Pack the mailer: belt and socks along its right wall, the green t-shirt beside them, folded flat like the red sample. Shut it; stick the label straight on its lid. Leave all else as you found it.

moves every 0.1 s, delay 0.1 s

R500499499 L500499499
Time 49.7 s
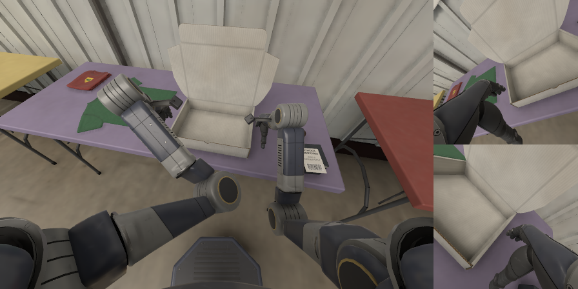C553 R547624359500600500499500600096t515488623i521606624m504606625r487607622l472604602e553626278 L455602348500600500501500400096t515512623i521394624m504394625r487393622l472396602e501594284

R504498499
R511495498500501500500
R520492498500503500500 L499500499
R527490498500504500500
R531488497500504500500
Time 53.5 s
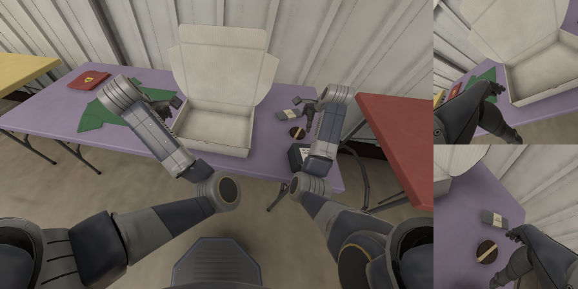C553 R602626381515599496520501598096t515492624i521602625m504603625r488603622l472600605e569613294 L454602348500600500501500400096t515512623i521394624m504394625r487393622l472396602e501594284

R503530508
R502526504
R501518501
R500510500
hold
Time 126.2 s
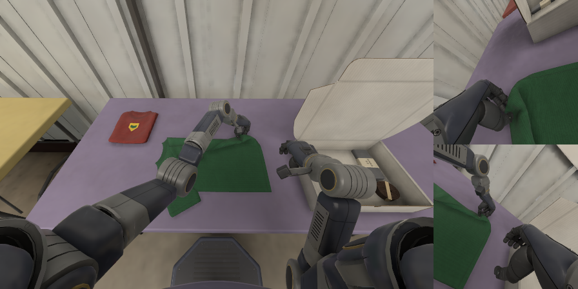C553 R560617322500598521500479598055t515512624i521582625m504582625r488582622l473584609e560634241 L531649381502600502414503449007t515468624i521442625m504448625r487452622l472447610e473602299

Lt500494500i500505500m500505500
L498505498i500505500
Lt500498500i500506500
Li500507498
Lt501488497m501504499
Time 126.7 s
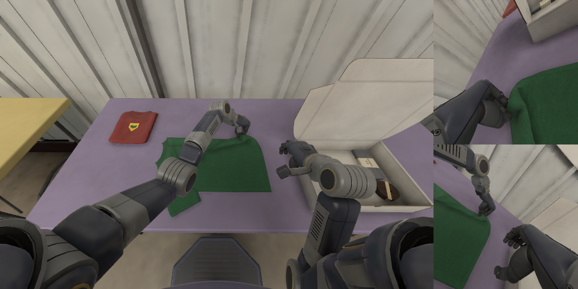C553 R560617322500598521500479598055t515512624i521582625m504582625r488582622l473584609e560634241 L531649381502600502414503449002t515466625i521447626m504452626r487453622l472451610e473602299

Lt503472489i499513494m501508496
Lt505458479i498519490m502511493
Lt506454475i497522488m501512492
hold
hold
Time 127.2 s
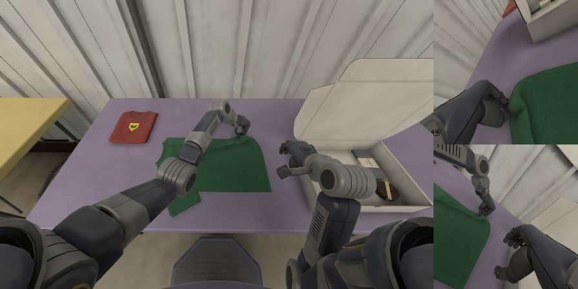C553 R560617322500598521500479598055t515512624i521582625m504582625r488582622l473584609e560634241 L531649381502600502414503449000t515463625i521448626m503453625r487453622l472451610e473602299

hold
Lt506458476
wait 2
L500499498500501500500
L501497498500502501500
L502493498501502501500
L503487497502502501500
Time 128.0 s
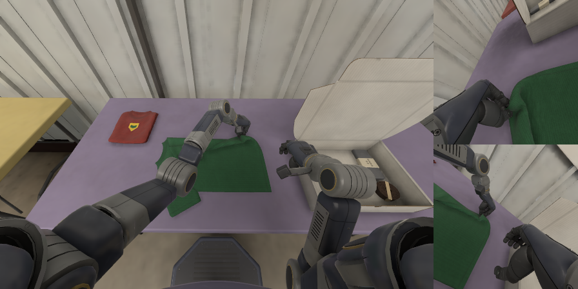C553 R560617322500598521500479598055t515512624i521582625m504582625r488582622l473584609e560634241 L531649380502600502413502451000t515462625i521447626m505452626r487453622l472451610e473602299

L503485496502503501500
L503486496503504501500
L504488495503504501500
L504489493504505501500
L504489493505506501500
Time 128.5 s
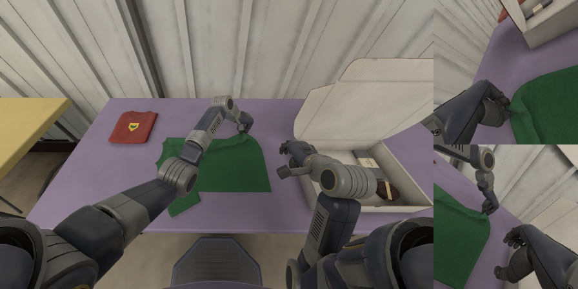C553 R560616322500598521500479598055t515512624i521582625m504582625r488582622l473584609e559634240 L533642379500600506410503456000t515462625i521447626m505452626r487453622l472451610e474602299

L504491492504506501500
L503492491504505500500
L503491491504505500500
L504490492504505500500
L504491493504505501500
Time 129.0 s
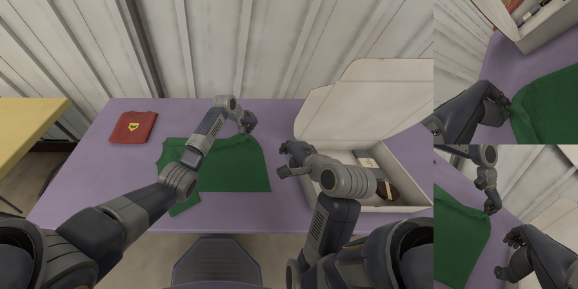C553 R560617322500598521500479598055t515512624i521582625m504582625r488582622l473584609e559634240 L535637375500599515406505466000t515462625i521447626m505452626r487453622l472451610e473605296

L502493494504505501500
L501495495
L500497497501501500500
hold
hold
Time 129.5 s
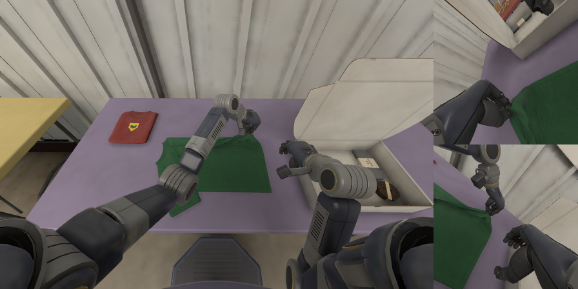C553 R560617322500598521500479598055t515512624i521582625m504582625r488582622l473584609e559634241 L537634373500598520404505472000t515462625i521447626m505452626r487453622l472451610e473607295

hold
L500499497502501500500
L501499494503502500500
L502500492505503501500
L503499490506504501500
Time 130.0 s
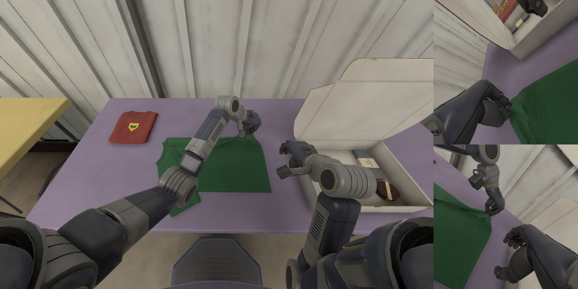C553 R560617322500598521500479598055t515512624i521582625m504582625r488582622l473584609e559634240 L537634372500597523403506475000t515462625i521447626m505452626r487453622l472451610e473608294

L503500489506504501500
L503500489507504501500
L503500489507504501500
L503500489507504501500
L502502489507504501500
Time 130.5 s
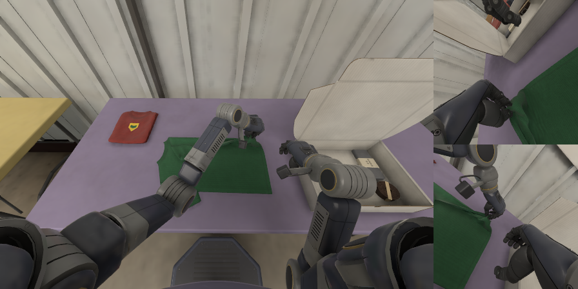C553 R560617322500598521500479598055t515512624i521582625m504582625r488582622l473584609e559634241 L539634367500593536402506483000t515462625i521447626m505452626r487453622l472451610e472613289

L502504489507504502500
L502505489507504502500
L502506489507504501500
L502509489507503501500
L502509489507503502500
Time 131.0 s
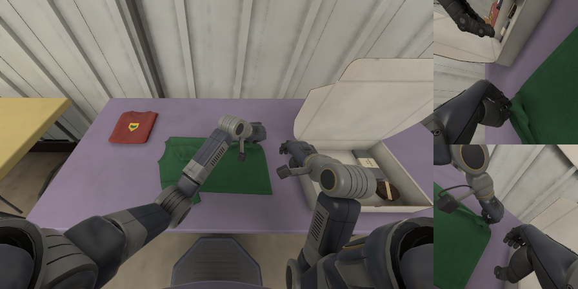C553 R560617322500598521500479598055t515512624i521582625m504582625r488582622l473584609e559634241 L541637362500588548401505491000t515462625i521447626m505452626r487453622l472451610e469619283

L502509489507503502500
L501509489507503502500
L501507490505502501500
L501505493504502501500
hold
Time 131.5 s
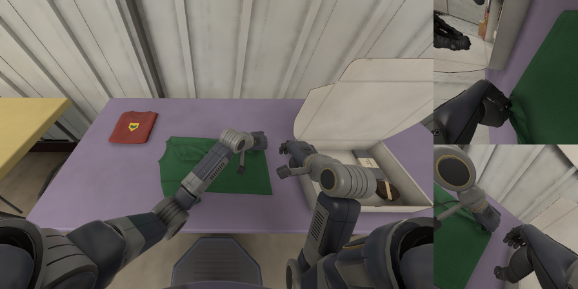C553 R560617322500598521500479598055t515512624i521582625m504582625r488582622l473584609e560634241 L542641357500582558400503496000t515462625i521447626m505452626r487453622l472451610e466624277

hold
L499499499
hold
L499500499
L499501499
L499503499
L499504498
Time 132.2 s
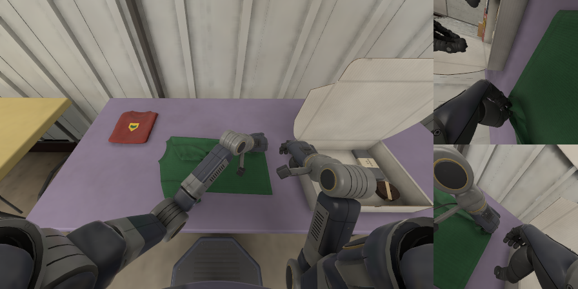C553 R560617322500598521500479598055t515512624i521582625m504582625r488582622l473584609e560634241 L542642356500581559400502497000t515462625i521447626m505452626r487453622l472451610e466624276

L499505497
L499506497
L499506497
L500505498
L500504498
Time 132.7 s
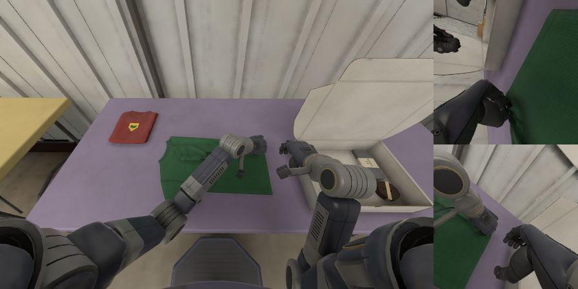C553 R560617322500598521500479598055t515512624i521582625m504582625r488582622l473584609e559634241 L542645355500581559400502497000t515462625i521447626m505452626r487453622l472451610e465625275

hold
hold
L499499499500499500500
hold
hold
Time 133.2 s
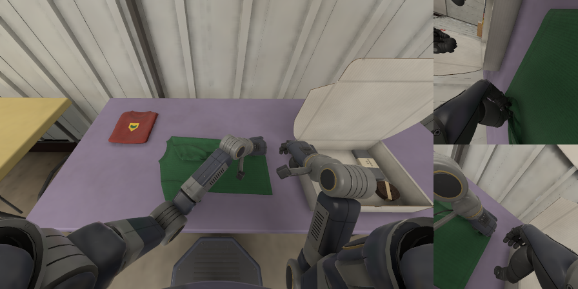C553 R560617322500598521500479598055t515512624i521582625m504582625r488582622l473584609e560634241 L542647355500581559400502496000t515462625i521447626m505452626r487453622l472451610e465625274

L499498499t505459477i497525488
L500497499t503471486i498515493m499504496r500494500l499494501
L500497499t501496497i499494500m499488501r499487501l498485501
L500497498501501500500t500515500i500488499m499475502r500478500l499478501
Lt500519501i502482500m500478501r500484500l501481499
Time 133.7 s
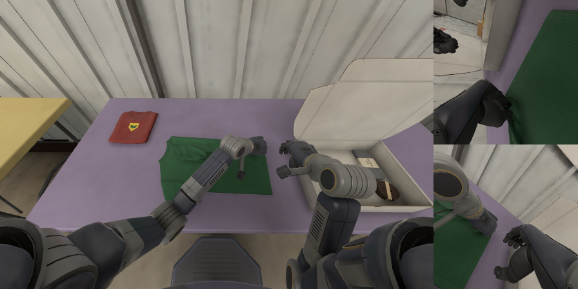C553 R560617322500598521500479598055t515512624i521582625m504582625r488582622l473584609e560634241 L542646355499581559400502496000t515461624i519445626m504450625r487448622l471445610e465625274

Lt500521501i501483498m500482498r501492499l502490499
Lt500509500i500491499m500495498r501494499l501495499
Lt500501500m500499500
Li500501500
Lm500502500r500498500
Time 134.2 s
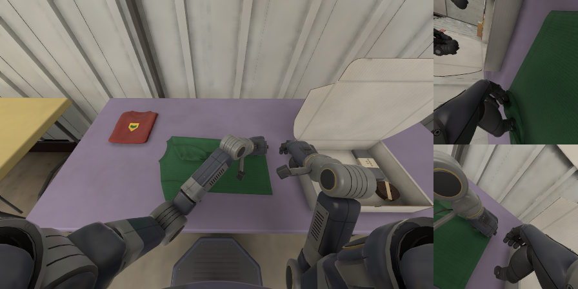C553 R560617322500598521500479598055t515512624i521582625m504582625r488582622l473584609e560634241 L542645355500581559400502497038t515480624i521427625m504426625r488430621l472426610e465625274

hold
hold
hold
L499493495499500500500
L497486490498500499500
L494479486497499499500
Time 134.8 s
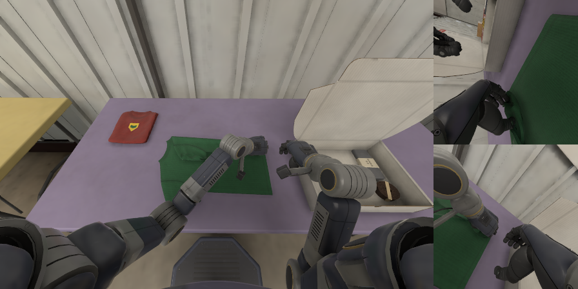C553 R560617322500598521500479598055t515512624i521582625m504582625r488582622l473584609e559634241 L542643353500581558400502497036t515478625i521428625m504428625r488428621l472426610e465625274

L489476484496498500500
L485476484495496498500
L480477485493493496500
L476478487492491496500
L474479488492491496500
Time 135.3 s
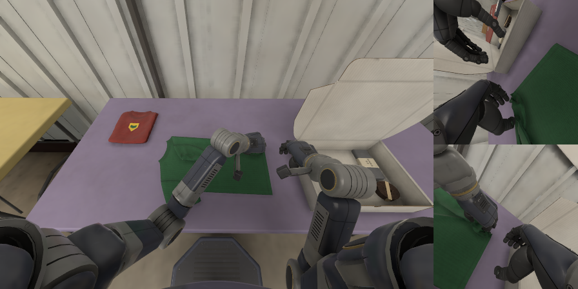C553 R560617322500598521500479598055t515512624i521582625m504582625r488582622l473584609e559634241 L534631345500586550401506488035t515478625i521428625m504428625r488428621l472426610e463627272

L473480488492491496500
L473481488492491496500
L472482489492491496500
L471484490493491496500
L470488491494490496500
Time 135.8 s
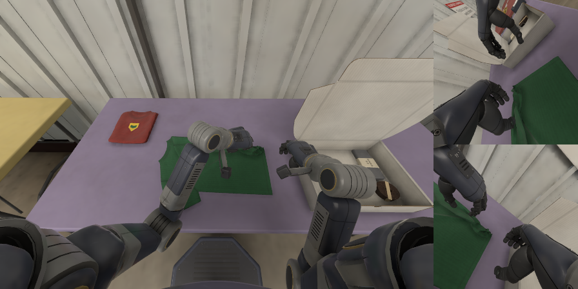C553 R560617322500598521500479598055t515512624i521582625m504582625r488582622l473584609e560634241 L520621338500593537405511470035t515478625i521428625m504428625r488428621l472426610e461628270

L468492491496489497500
L466494492498489497500
L466496493498489497500
L466498494498488497500
L466498494498488498500
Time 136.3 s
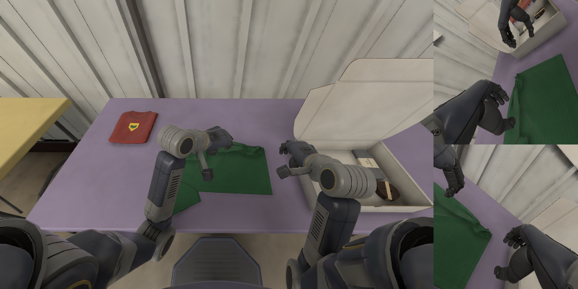C553 R560617322500598521500479598055t515512624i521582625m504582625r488582622l473584609e560634241 L502618334499595531415516450035t515478625i521428625m504428625r488428621l472426610e457630265

L465498493498489498500
L466497493498489497500
L466497493498488497500
L465498494498488497500
L465498494497489497500
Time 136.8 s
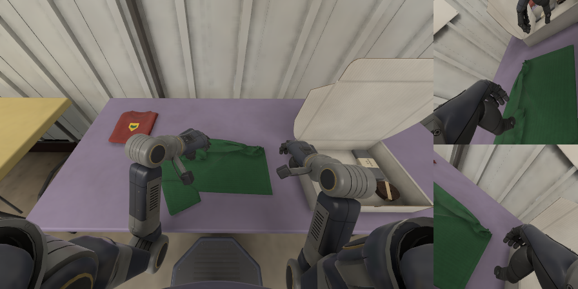C553 R560617322500598521500479598055t515512624i521582625m504582625r488582622l473584609e560634241 L483617330498596527429518432035t515478625i521428625m504428625r488428621l472426610e453633257

L466497493497489498500
L466497493498489498500
L466498493498489497500
L466498493498488497500
L465498494498488497500
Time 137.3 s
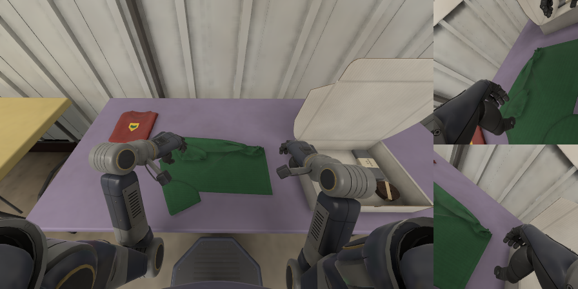C553 R560617322500598521500479598055t515512624i521582625m504582625r488582622l473584609e560634241 L463616327499597522446518418035t515478625i521428625m504428625r488428621l472426610e451633254

L465497494498489497500
L466497493498489498500
L466498493498489498500
L467498494498489497500
L473498495498491498500
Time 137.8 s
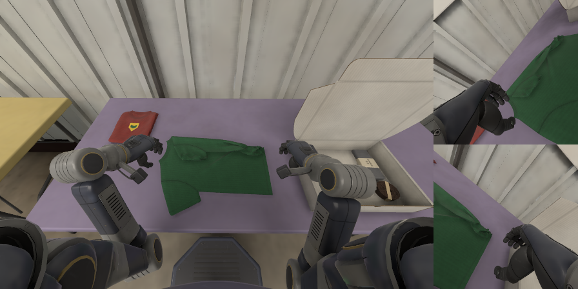C553 R560617322500598521500479598055t515512624i521582625m504582625r488582622l473584609e560634241 L446615323500598519465518408035t515478625i521428625m504428625r488428621l472426610e450633254

L481498496498493499500
L490499497
L497499498500499500500
hold
hold
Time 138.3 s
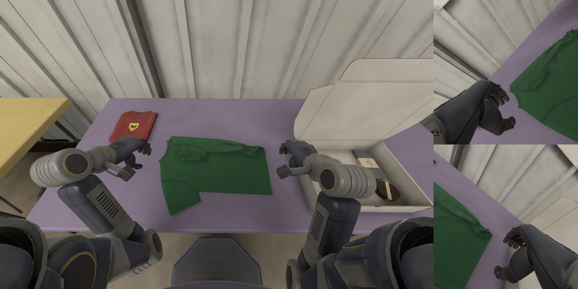C553 R560617322500598521500479598055t515512624i521582625m504582625r488582622l473584609e560634241 L437614322500599517475517405035t515478625i521428625m504428625r488428621l472426610e449633257

hold
hold
L500500500
L501501500
hold
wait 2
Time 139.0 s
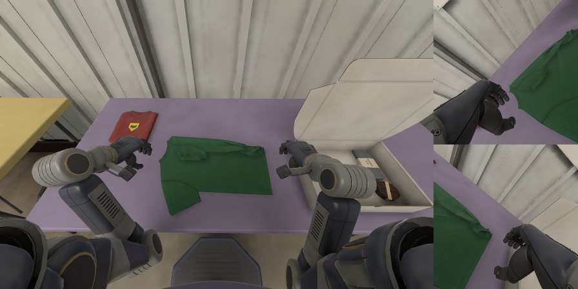C553 R560617322500598521500479598055t515512624i521582625m504582625r488582622l473584609e560634241 L438614322500599517475517405035t515478625i521428625m504428625r488428621l472426610e449633256

Rt500499500i500501500m500499500
Rt500494501i499507501m500490497r500494498l500499500
Rt500486501i497516501m501471480r500476489l502483499 L500499499
Rt500480499i495519499m502465461r502459465l505462485
Rt500482498i495516497m502474456r503466451l507456461
Rr502482460l504473456
Rl501492466
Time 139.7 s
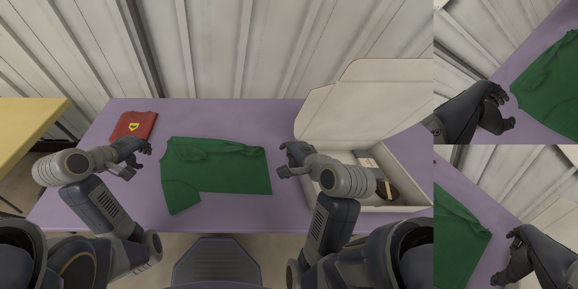C553 R560617322500598521500479598065t515493624i516601625m506546589r489542589l478546594e560634241 L438614322500599517475517405035t515478625i521428625m504428625r488428621l472426610e449633256

Rm500500495
Rr500500498
Rt500502501i500495502r500501497l501501498
R498501503t500510501i500482502r500501497
R496502509499500500500t500511501
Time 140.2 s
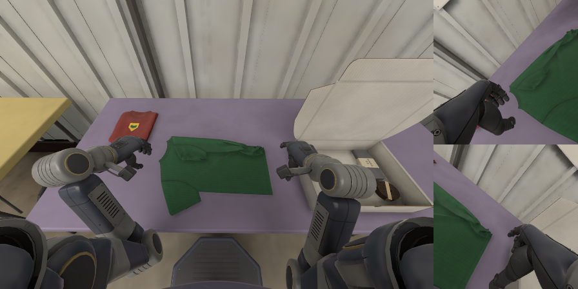C553 R560617322500598521500479598071t515488623i515605624m506544574r490539568l479538560e560634241 L438614322500599517475517405035t515478625i521428625m504428625r488428621l472426610e449633256

R494504515498499500500t500513501
R493506520497499501500i500490500
R492507522497500501500i500488500
R492507522497500500500t500503498i500489500
R491506522497500500500t500507499i500489500
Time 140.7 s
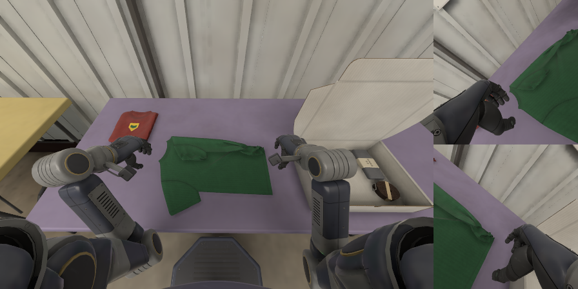C553 R557620331499599517499483599044t515504625i515581626m506544574r490540567l479539560e574631248 L438614322500599517475517405035t515478625i521428625m504428625r488428621l472426610e449633256

R491506522497500500500t500510500i500495500
R492506523497500500500t500511500i500495500
R491506523497500500500t500511500e514488525
R491507522497500500500t500510500e511489523
R492508521497500500500t500505499i500492498r500500499e506491520
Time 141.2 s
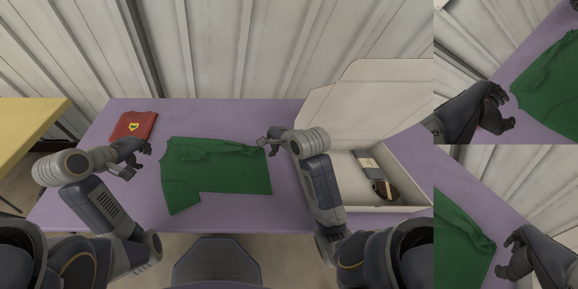C553 R552623344500600510499490600026t515516625i515571626m506544574r490540567l479539560e583626262 L438614322500599517475517405035t515478625i521428625m504428625r488428621l472426610e449633256

R494510519497500501500t500501500i500499500e503493516
R494513517497500501500t500504499i500496499
R496516516497500500500t501516497i502487497m500500498r500501498l500500498
R497518514497500500500t500502500i500503500m500499500r500501500l500499500
R497516510498500500500i499506501m500500501r500500501
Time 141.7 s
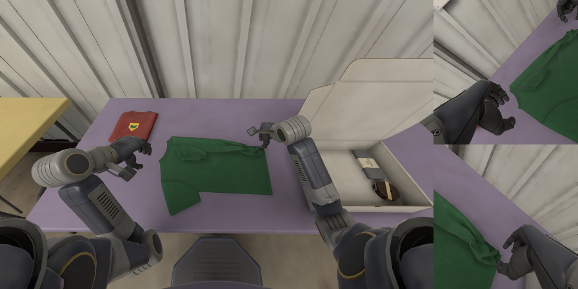C553 R548630354499600503499497600013t515525624i516564624m506544574r490540566l479539559e585622271 L438614322500599517475517405035t515478625i521428625m504428625r488428621l472426610e449633256

R498512507499500500500l500500501
R499507503
hold
hold
hold
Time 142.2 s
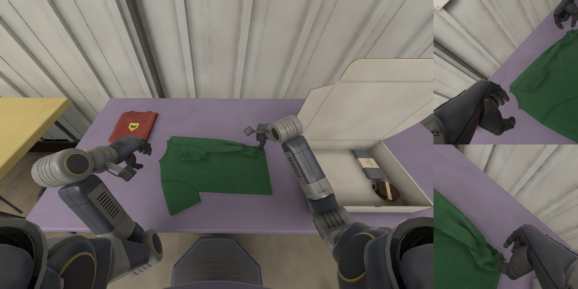C553 R547636358499600500499500600018t515524624i515570625m506544575r490540566l479539560e584622272 L438614322500599517475517405035t515478625i521428625m504428625r488428621l472426610e449633256

R500501499
R500504499
R500507499
R500508499
R500509499500500499500
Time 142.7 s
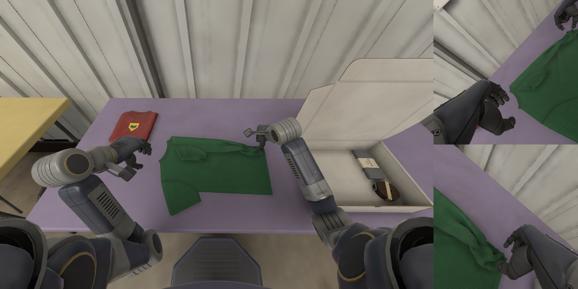C553 R548639358499600500499500600019t515523624i515570625m506544575r490540566l479539560e583622271 L438614322500599517475517405035t515478625i521428625m504428625r488428621l472426610e449633256

R500510499
R500510499
R500509499
R500507499
R500504499500501500500
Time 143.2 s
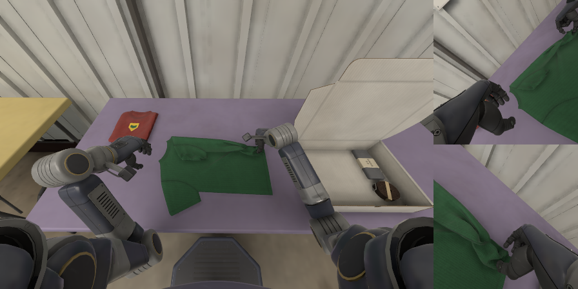C553 R548644358500600500499500600019t515523624i515570625m506544575r490540566l479539560e582624268 L438614322500599517475517405035t515478625i521428625m504428625r488428621l472426610e449633256

R500502499
hold
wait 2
Rt500505500i500495500
hold
Ri500495500
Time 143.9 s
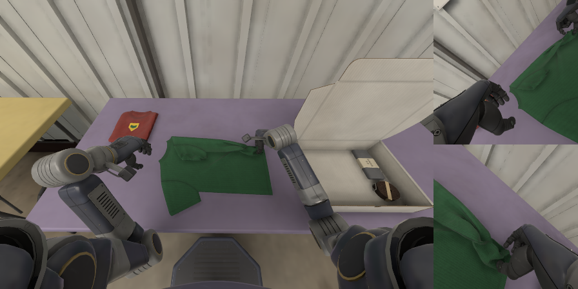C553 R548645358500600500500500600018t515523624i515570625m506544575r490540566l479539560e581625268 L438614322500599517475517405035t515478625i521428625m504428625r488428621l472426610e449633256

Rt500504500i500495500
Ri500495500
Rt500504500i501495500
Rt500504500i501494500
Rt500504500i501495500
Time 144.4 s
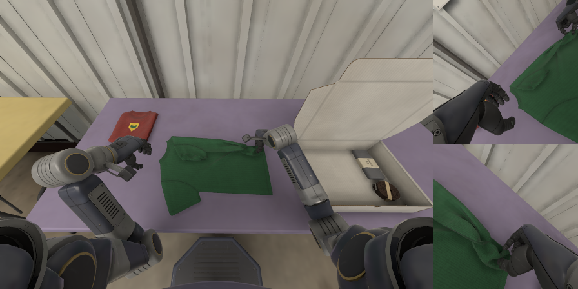C553 R548645358500600500500500600007t515530624i516561626m506544575r490540566l479539560e581625268 L438614322500599517475517405035t515478625i521428625m504428625r488428621l472426610e449633256

Rt500504500i500495500
Rt499504500i500495500
Rt499504500i500495500
Rt500504500i501494499
Rt500504500i501494498
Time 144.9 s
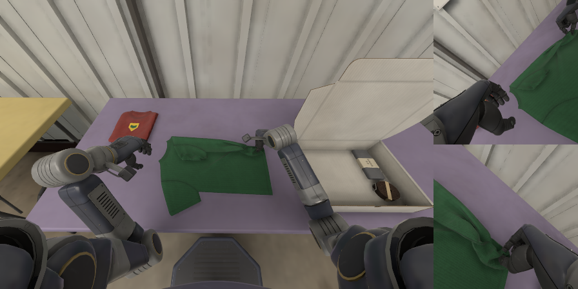C553 R548645358500600500500500600000t515536624i516554626m506544575r490540566l479539560e581625268 L438614322500599517475517405035t515478625i521428625m504428625r488428621l472426610e449633256

Rt500505500i501494498
Rt500506500
Rt500508499
Rt501511497i501492498m500500499r500500499
Rt503526489i504476489m500500497r500500497l500500498
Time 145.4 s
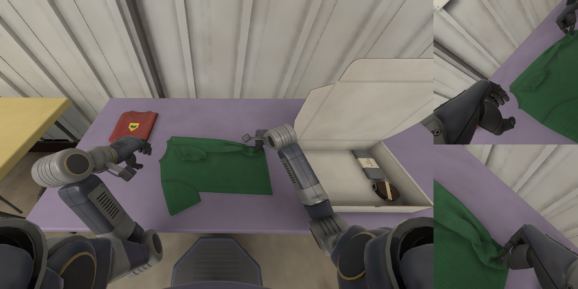C553 R548645358500600500500500600000t515538626i516553626m506544575r490540566l479539560e581625268 L438614322500599517475517405035t515478625i521428625m504428625r488428621l472426610e449633256

Rt505539479i508463478l501500497
Rt506543474i509459473m500500497r500500497
Rm500500497r500500497l501501497
Rm500500497r500500497
Rt507541476m500500497r500500497l500500498
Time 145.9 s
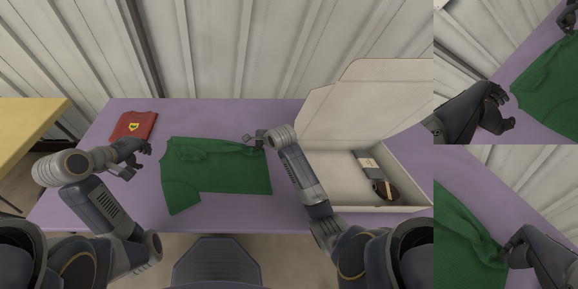C553 R548645358500600500500500600000t514541625i517551626m506544570r490540562l479540556e581625268 L438614322500599517475517405035t515478625i521428625m504428625r488428621l472426610e449633256

Rm500500497r500500497l500500498
Rm500500497l500500498
Rm500500497r500501497l500501498
Rm500500497l500501498
Rm500500497
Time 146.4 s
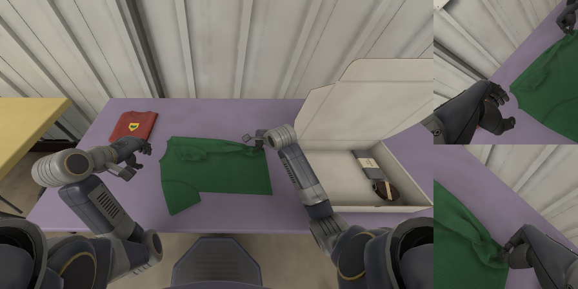C553 R548645358500600500500500600000t514541625i517551626m506544565r490540558l479540553e581625268 L438614322500599517475517405035t515478625i521428625m504428625r488428621l472426610e449633256

Rm500501498r500501499l500501499
R500498501l500501499
R500495503r499501499
R501492505499500500500r499501499
R501490508498500500500
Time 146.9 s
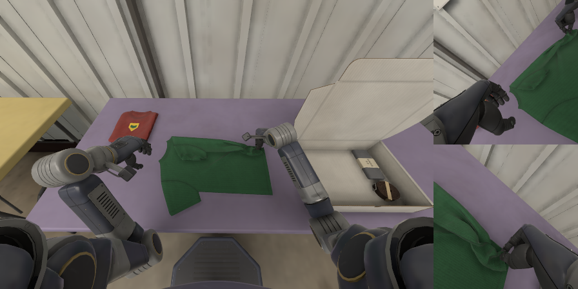C553 R548644359500600500500500600000t514541625i517551626m506545563r490542556l478542551e582624269 L438614322500599517475517405035t515478625i521428625m504428625r488428621l472426610e449633256

R501489510497500500500r500501499e509487520
R501488511
R502489511498500500500
R502492512497500501500
R501494513497500501500
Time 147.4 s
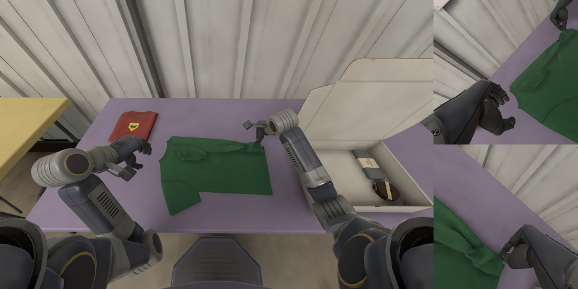C553 R548638365500600495500505600000t514541625i517551626m506545563r490543556l478542551e585618278 L438614322500599517475517405035t515478625i521428625m504428625r488428621l472426610e449633256

R500495514497500500500
R501496515497500500500
R501497515497500500500
R501498515497499500500
R502497515497500500500
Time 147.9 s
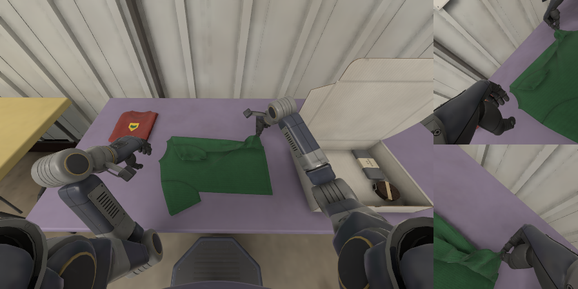C553 R549636373500599488499512599000t514542625i517551626m506545563r490543556l478542551e585611288 L438614322500599517475517405035t515478625i521428625m504428625r488428621l472426610e449633256

R501497515497500500500
R501497515497500500500
R501498516497500500500
R501498516497500500500
R501497513498500500500
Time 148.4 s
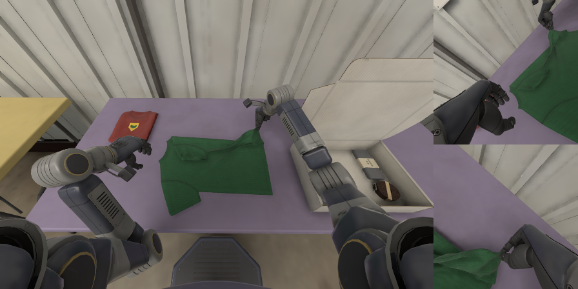C553 R549635382500598482499518598000t514542624i517552626m506545563r490543556l478542551e582604297 L438614321500599517475517405035t515478625i521428625m504428625r488428621l472426610e449633256

R501497509499500500500
R500498505499500500500
R500499502
hold
hold
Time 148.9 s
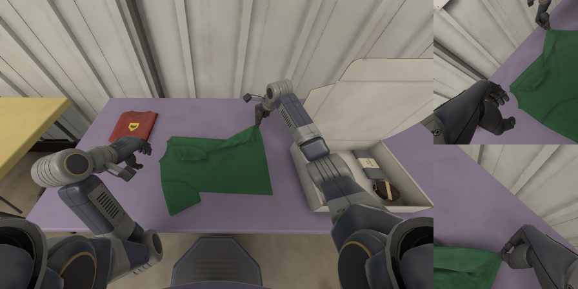C553 R550635386500598479499521598000t514542624i517552626m506545563r490543556l478542551e580599301 L438614321500599517475517405035t515478625i521428625m504428625r488428621l472426610e449633256

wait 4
R501499495502500499500
R502499491505500499500
R503499487507500500500e511513483
R504498485509501500500e512516479
R504499483510501500500
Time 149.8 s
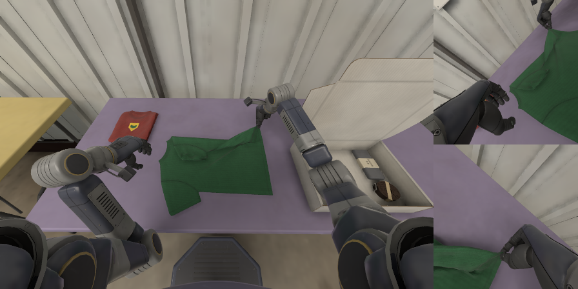C553 R551635383500599486499514599000t514542624i517551626m506545563r490543556l478542551e583604297 L438614321500599517475517405035t515478625i521428625m504428625r488428621l472426610e449633256

R504499483510500500500
R504499483510500500500
R503500483509500500500
R503500484509500500500
R503500484510500500500
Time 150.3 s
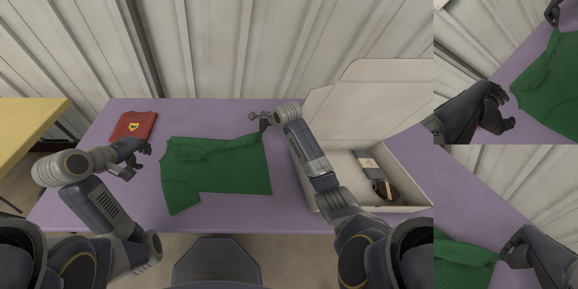C553 R553635375500600505500495600000t514542624i517551626m506545563r490543556l478542551e586615282 L438614322500599517475517405035t515478625i521428625m504428625r488428621l472426610e449633256

R502501483510500500500
R502502483510500499500
R502502484510500499500
R502503485510500500500
R502504485510500500500
